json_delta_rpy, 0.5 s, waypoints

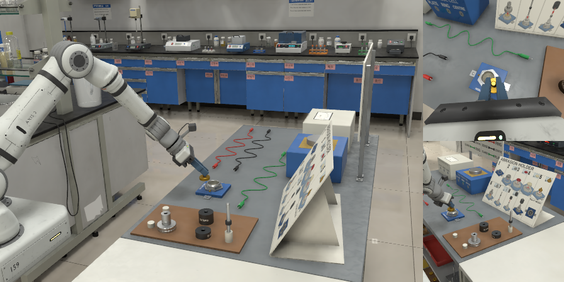R 455 557 86, 61 29 -74, 44 -90 0, 11. Base. Camera 1007 -760 677, -35 88 -32, 93 36 -4

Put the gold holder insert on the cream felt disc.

{"arm": {"position": {"x": 19.7, "y": 26.8, "z": -14.0}, "rotation": {"roll": -0.1, "pitch": 0.0, "yaw": 0.0}, "grip": 0.06}, "base": {"forward": -0.4, "left": 0.0, "turn_left": 0.0}}
